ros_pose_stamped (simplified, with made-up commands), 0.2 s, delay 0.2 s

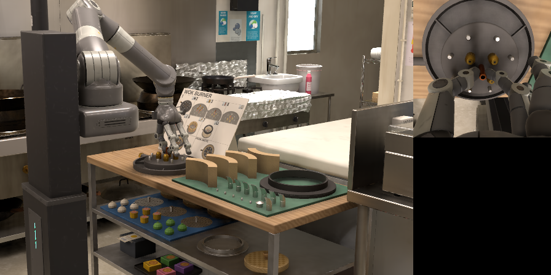R 477 282 79, 0 -7 -100, 11 -99 7, 6, tips 0 -15 175, 30 95 176, 0 14 177, -30 98 175. Camera -743 -1751 632, 56 80 -21, 82 -57 1
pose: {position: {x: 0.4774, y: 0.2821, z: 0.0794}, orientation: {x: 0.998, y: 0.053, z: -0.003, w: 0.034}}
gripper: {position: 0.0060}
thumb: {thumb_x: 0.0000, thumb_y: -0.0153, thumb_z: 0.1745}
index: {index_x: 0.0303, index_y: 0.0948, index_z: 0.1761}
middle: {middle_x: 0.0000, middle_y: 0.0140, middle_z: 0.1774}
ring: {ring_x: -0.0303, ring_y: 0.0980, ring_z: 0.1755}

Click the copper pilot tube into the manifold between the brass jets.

pose: {position: {x: 0.4769, y: 0.2815, z: 0.0706}, orientation: {x: 0.998, y: 0.053, z: -0.003, w: 0.034}}
gripper: {position: 0.0000}
thumb: {thumb_x: 0.0000, thumb_y: 0.0061, thumb_z: 0.1646}
index: {index_x: 0.0303, index_y: 0.0945, index_z: 0.1762}
middle: {middle_x: 0.0000, middle_y: -0.0205, middle_z: 0.1579}
